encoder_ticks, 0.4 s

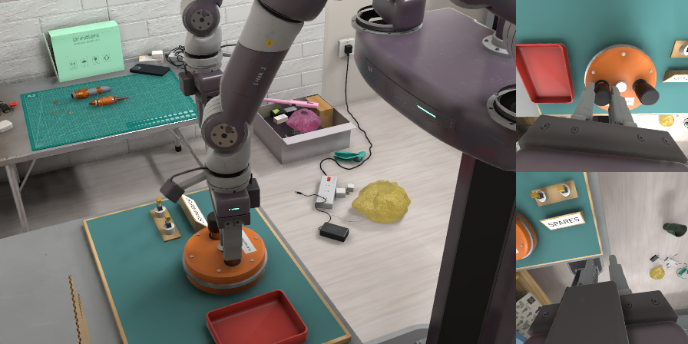R joints 13 32 26 107 0 17 -13, 394 -263 152, -1 0 -100, 1 -100 0, 26. L joints -23 50 24 81 0 25 -168, 460 18 93, 0 0 -100, -19 -98 0, 27. Torso joints 813. Base. Camera 718 757 755, -32 -77 -56, -92 39 -1
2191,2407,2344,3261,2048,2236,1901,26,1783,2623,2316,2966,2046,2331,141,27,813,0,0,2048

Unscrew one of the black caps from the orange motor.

2192,2406,2344,3262,2049,2236,1900,26,1781,2622,2317,2965,2044,2332,347,17,813,0,0,2048
